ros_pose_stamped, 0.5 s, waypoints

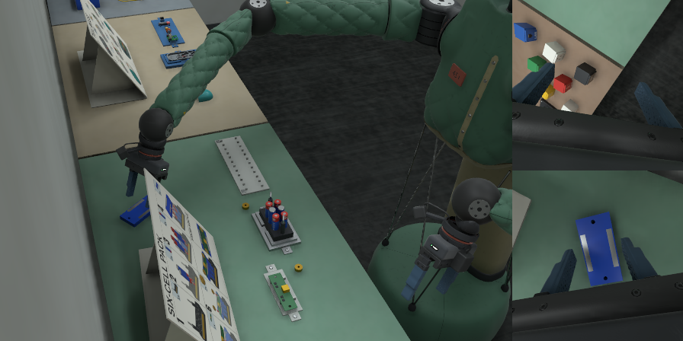R 1063 -197 832, 38 19 -91, 44 -90 0, 62. L 677 469 974, 41 9 -91, -91 -7 -42, 110. Base. Camera 1331 958 1886, -36 -68 -64, -89 46 2
right_pose: {position: {x: 1.0625, y: -0.1973, z: 0.8325}, orientation: {x: -0.951, y: -0.221, z: -0.209, w: 0.049}}
right_gripper: {position: 0.0622}
left_pose: {position: {x: 0.6771, y: 0.4688, z: 0.9739}, orientation: {x: -0.719, y: 0.660, z: -0.124, w: 0.178}}
left_gripper: {position: 0.1100}
base: {forward: 0.0000, left: 0.0000, turn_left: 0.000}

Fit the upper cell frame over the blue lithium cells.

right_pose: {position: {x: 1.0616, y: -0.1970, z: 0.7976}, orientation: {x: -0.950, y: -0.225, z: -0.212, w: 0.051}}
right_gripper: {position: 0.0699}
left_pose: {position: {x: 0.6772, y: 0.4688, z: 0.9738}, orientation: {x: -0.719, y: 0.660, z: -0.124, w: 0.178}}
